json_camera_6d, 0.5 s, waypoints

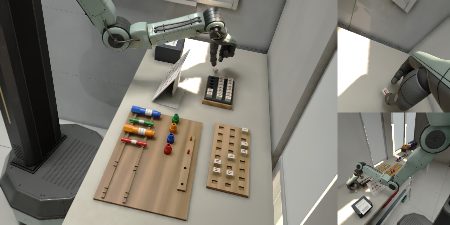R 205 -219 1391, -8 74 67, 67 -46 59, 14, tips 19 33 149, 20 80 150, 8 52 89, -14 48 79. Base. Camera 805, 11 -74 -67
{"arm": {"position": [0.205, -0.219, 1.391], "rotation": [-0.742, -0.493, 0.453, 0.665, -0.463, 0.585], "gripper": 0.014, "thumb": [0.019, 0.033, 0.149], "index": [0.020, 0.080, 0.150], "middle": [0.008, 0.052, 0.089], "ring": [-0.014, 0.048, 0.079]}, "base": [0.000, 0.000, 0.000]}

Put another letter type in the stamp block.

{"arm": {"position": [0.205, -0.219, 1.393], "rotation": [-0.150, -0.672, 0.725, 0.983, -0.024, 0.181], "gripper": 0.011, "thumb": [0.020, 0.034, 0.149], "index": [0.021, 0.077, 0.150], "middle": [0.008, 0.053, 0.090], "ring": [-0.013, 0.049, 0.080]}, "base": [0.000, 0.000, 0.000]}
